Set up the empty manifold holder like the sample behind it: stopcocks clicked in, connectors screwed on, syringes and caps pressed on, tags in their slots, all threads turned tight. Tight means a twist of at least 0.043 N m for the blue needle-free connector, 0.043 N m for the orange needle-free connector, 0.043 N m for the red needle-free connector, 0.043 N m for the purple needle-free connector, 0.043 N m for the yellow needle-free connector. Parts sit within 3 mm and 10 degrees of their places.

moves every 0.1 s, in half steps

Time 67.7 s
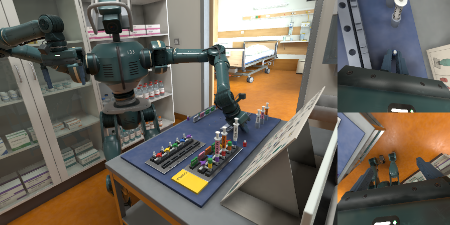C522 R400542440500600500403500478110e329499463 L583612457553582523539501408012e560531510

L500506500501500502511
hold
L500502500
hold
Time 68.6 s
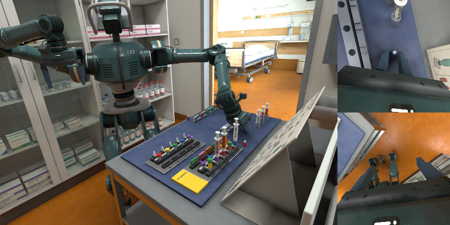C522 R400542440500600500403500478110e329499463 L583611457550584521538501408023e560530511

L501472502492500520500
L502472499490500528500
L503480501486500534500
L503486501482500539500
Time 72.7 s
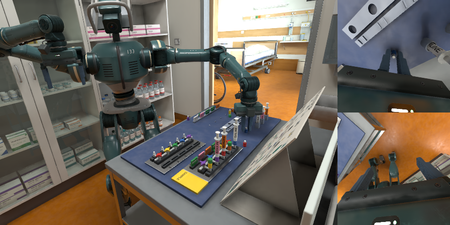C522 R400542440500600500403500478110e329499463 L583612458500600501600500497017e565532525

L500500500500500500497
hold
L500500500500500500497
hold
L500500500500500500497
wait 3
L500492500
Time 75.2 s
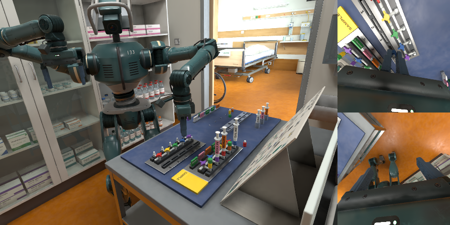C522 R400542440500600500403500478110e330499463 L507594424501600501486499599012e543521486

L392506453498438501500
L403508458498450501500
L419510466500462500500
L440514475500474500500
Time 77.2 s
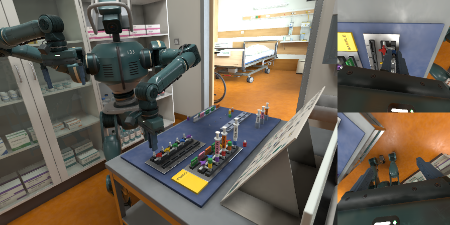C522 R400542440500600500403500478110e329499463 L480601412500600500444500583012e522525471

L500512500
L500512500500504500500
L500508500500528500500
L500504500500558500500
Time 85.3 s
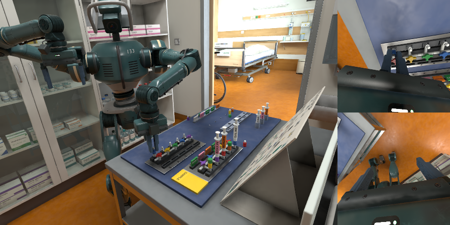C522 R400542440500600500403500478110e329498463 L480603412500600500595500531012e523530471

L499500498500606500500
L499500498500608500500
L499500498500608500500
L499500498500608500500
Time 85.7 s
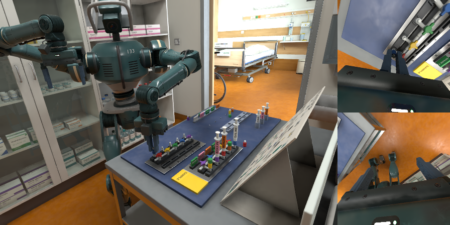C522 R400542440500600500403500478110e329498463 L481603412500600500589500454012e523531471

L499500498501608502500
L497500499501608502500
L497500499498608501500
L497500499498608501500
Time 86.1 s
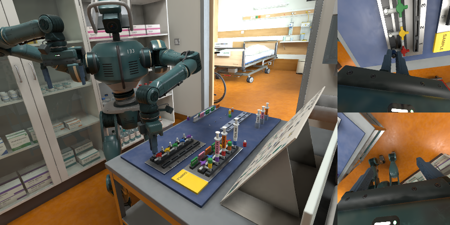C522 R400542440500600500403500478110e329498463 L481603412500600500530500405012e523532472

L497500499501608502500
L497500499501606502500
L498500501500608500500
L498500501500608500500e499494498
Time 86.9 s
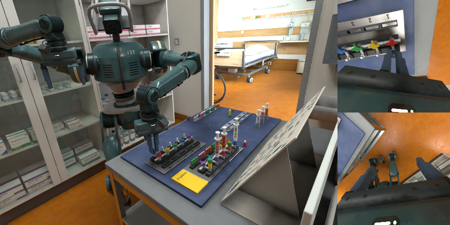C522 R400542440500600500403500478110e329499463 L480603412500600500405500470012e523533472

L498500501500608500500
L498500501500600500500
L500500500500586500500
L500500500500560500500
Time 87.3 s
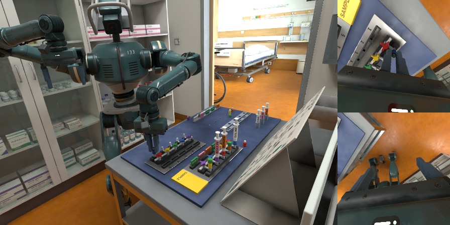C522 R400542440500600500403500478110e329499463 L480603412500600500407500536013e523533472

L500500500500528500500
hold
hold
L497500499500500500508
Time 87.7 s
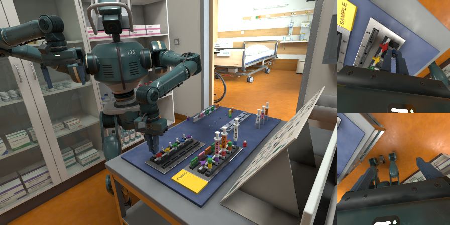C522 R400542440500600500403500478110e329499463 L480603412500600500409500542012e523534472

hold
L500500500
hold
hold
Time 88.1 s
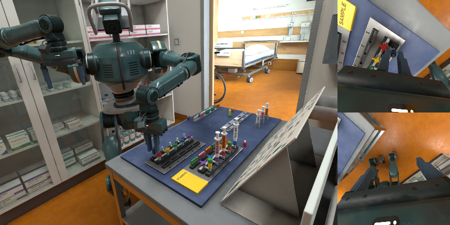C522 R400542440500600500403500478110e329499463 L480603412500600500409500542020e523534472

L500494500
L500488500
L505476504
L511468512500496500500
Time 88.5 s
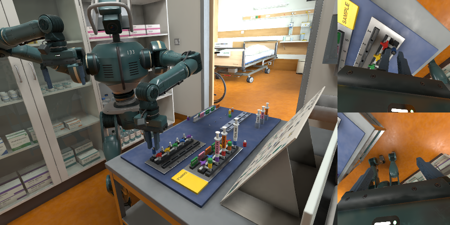C522 R400542440500600500403500478110e329499463 L481600413500600500409500542020e524532472

L529472530500486500500
L549482551500474500500
L572488568500462500500e583478558
L583492581501454502504
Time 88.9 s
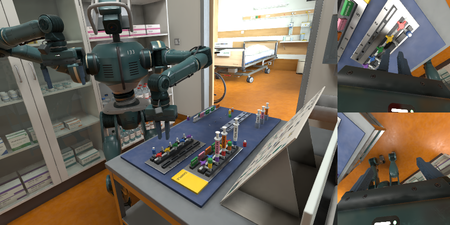C522 R400542440500600500403500478110e329499463 L493596425500600500402500521020e536528480

L588496589501444502500
L589498591502438499500
L590498588502432499500
L591498590502428499500
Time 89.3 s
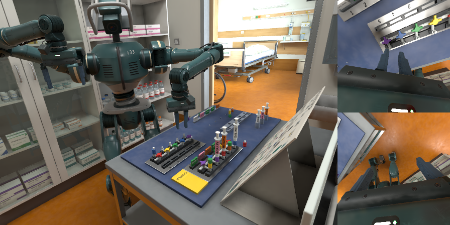C522 R400542440500600500403500478110e329499463 L511595444500600500403500475024e554527500

L591498590502424499500
L591498590500422500500
L591500590500420500500
L589500591502418499500
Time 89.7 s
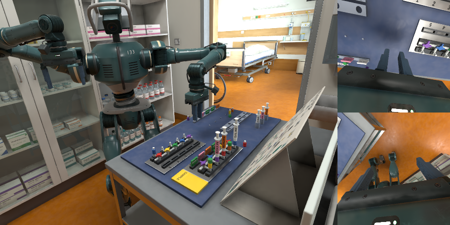C522 R400542440500600500403500478110e329499463 L530595463500600500433500426024e565529526

L588500589502418499500
L591500590502418499500
L591502590500420500500
L588502589500422500500
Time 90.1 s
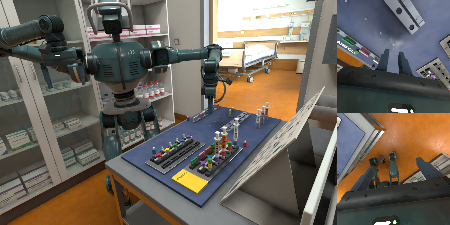C522 R400542440500600500403500478110e329499463 L547595480500600500479500402024e566532552

L589504591502422499500
L588504589502426499500e467520596
L590506588500430500500
L587510588500436500500
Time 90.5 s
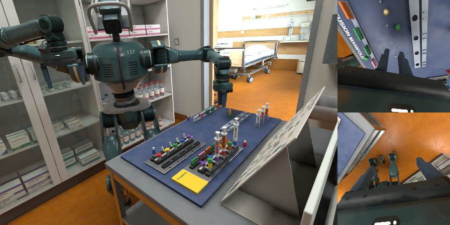C522 R400542440500600500403500478110e329499463 L568596502500600500539500408024e559536574

L583512585502444499500
L576514575502454499500e472510546
L566518565502462499500e477512534
L554520555500470500500
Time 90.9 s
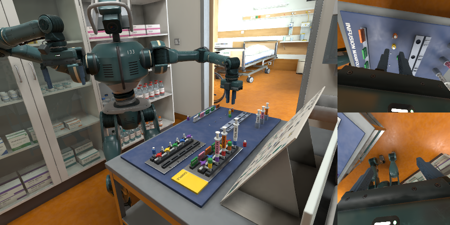C522 R400542440500600500403500478110e329499463 L583599518500600501567501426024e553538585

L538522539499480498500
L524524524501488497500
L512520510
L504512503500498500500
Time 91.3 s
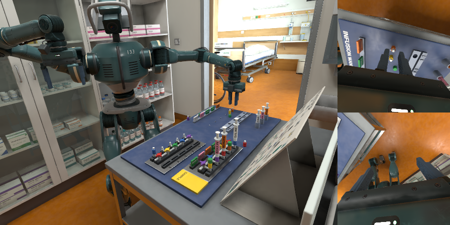C522 R400542440500600500403500478110e329499463 L587603522500600501573500431024e551538587

L500506500
L500502500
hold
hold
hold
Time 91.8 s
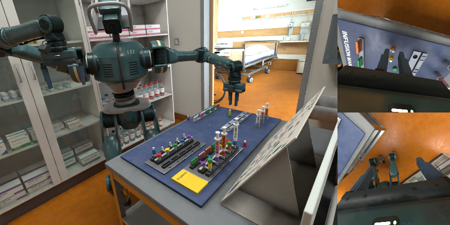C522 R400542440500600500403500478110e329499463 L587604522500600501573500432024e551538587

L497512499
L496524497
L497530499
L499528498
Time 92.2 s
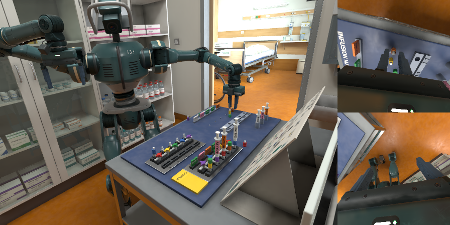C522 R400542440500600500403500478110e329499463 L587608522500600501573500432024e552537586

L500522500
L500512500
hold
hold
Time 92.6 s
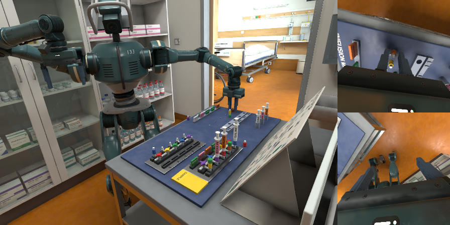C522 R400542440500600500403500478110e329499463 L587611522500600501573500432024e552537585

L499500498500500500497
hold
L500500500500500500497
hold
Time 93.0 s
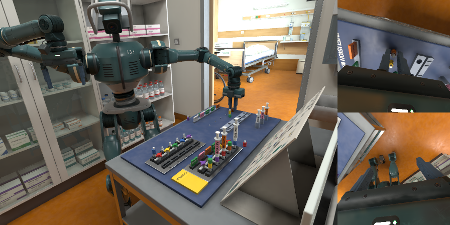C522 R400542440500600500403500478110e329499463 L587611522500600501573500432018e552537585

L500500500500500500497
hold
L500500500500500500497
hold
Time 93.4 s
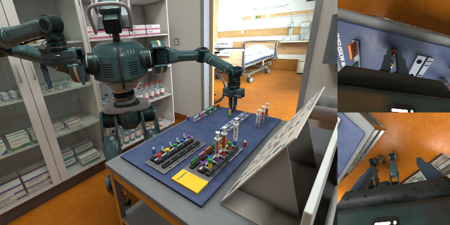C522 R400542440500600500403500478110e329499463 L587611522500600501573500432012e552537585

L500500500500500500497
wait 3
L500494500e498510501
L499486498e498508501
L492468493500492500500
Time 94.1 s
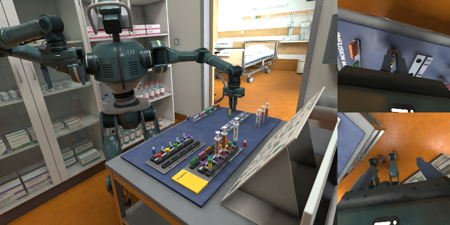C522 R400542440500600500403500478110e329499463 L587610522500600501573500432012e552538586

L483452484500484500500
L462448461500470500500
L441452439500458500500
L423460423500448500500e526498459
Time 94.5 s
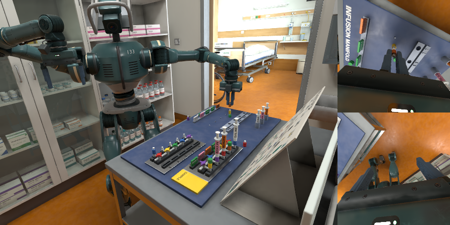C522 R400542440500600500403500478110e329499463 L581601516500600500583500444012e554537583

L418470417500438500500e531496447
L413478412500430500500e535496429
L413486412500426500500
L413490412500420500500
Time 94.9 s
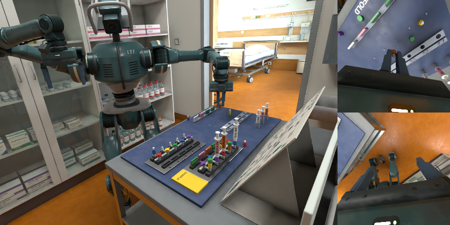C522 R400542440500600500403500478110e329499463 L561594495501600501600499494012e561535570

L413494412498416501500
L412496411498414501500
L412498411498412501500
L411498409498410501500
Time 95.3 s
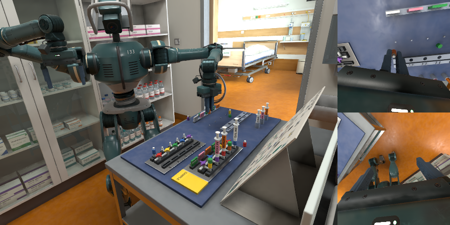C522 R400542440500600500403500478110e329499463 L542594476500600501585500553012e566530546

L412498411500410500500
L412500411500412500500e483478373
L412502411498414501500e471478377
L412502411497416499500
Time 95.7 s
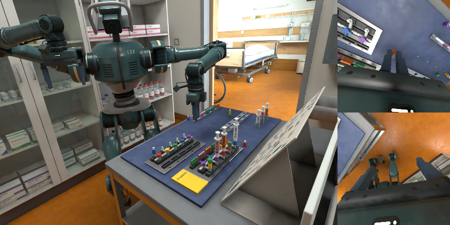C522 R400542440500600500403500478110e329499463 L526594459500600501544499590012e563526519

L412500411498418501500
L412502411498424501500
L413504412498430501500
L417506419500440500500
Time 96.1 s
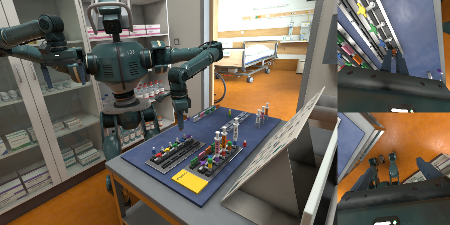C522 R400542440500600500403500478110e329499463 L508594440500600501488499599012e551525495

L424506425500450500500
L437508436498460501500
L446510445498468501500
L461514460498478501500
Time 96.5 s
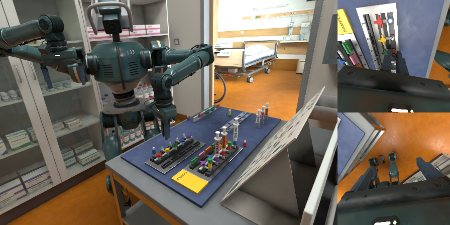C522 R400542440500600500403500478110e329499463 L491596424500600501452499588012e537527481

L474514473500488500500
L489512488500494500500
L496510497
L500506500
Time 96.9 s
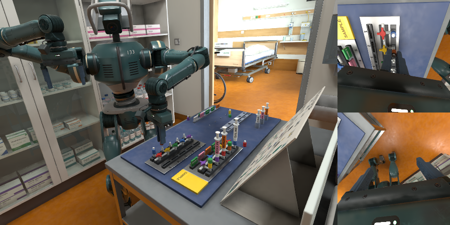C522 R400542440500600500403500478110e329499463 L488599420500600501447499585012e533528477

hold
hold
L500504500
L503508501
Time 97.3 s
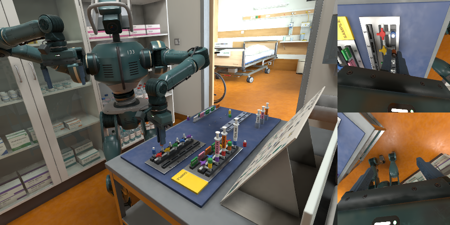C522 R400542440500600500403500478110e329499463 L488599420500600501447499585012e533529477

L503510501
L502512499
L500512500
L500512500500504500500
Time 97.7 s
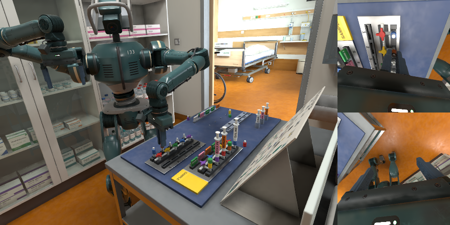C522 R400542440500600500403500478110e329499463 L488602420500600501447499585012e533530477

L500508500500528500500
L500504500500558500500
L500504500500586500500e501496502
L500504500500602500500
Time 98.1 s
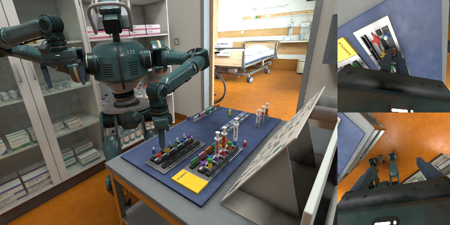C522 R400542440500600500403500478110e329499463 L488602420500600500491499600012e533530477

L500504500500610500500
L500504500500612500500
L500504500500612500500
L500504500500610500500
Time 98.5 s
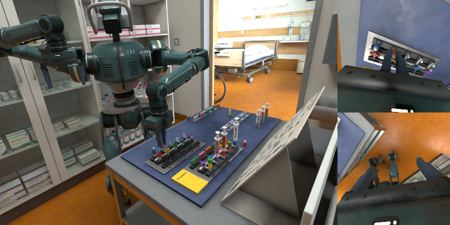C522 R400542440500600500403500478110e329499463 L488602420500600500558500582012e533530477

L500504500500610500500
L500504500500610500500
L500504500501612502500
L500502500501612502500
